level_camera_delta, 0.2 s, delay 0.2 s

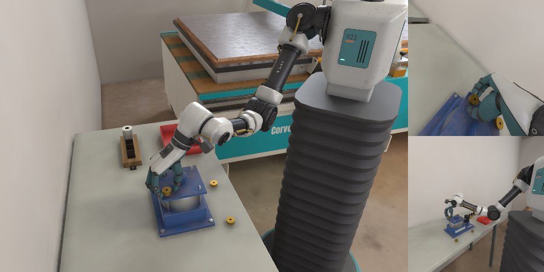R -108 611 692, 1 100 -1, -90 0 -43, 30, tips 16 24 124, 24 69 125, 6 68 125, -10 41 64, -22 39 59. Base. Camera 754, 0 53 85, 100 1 0

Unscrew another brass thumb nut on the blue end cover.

R500501498502602500494t499505500i500495500m500496500r500500501l501500500 B500500500
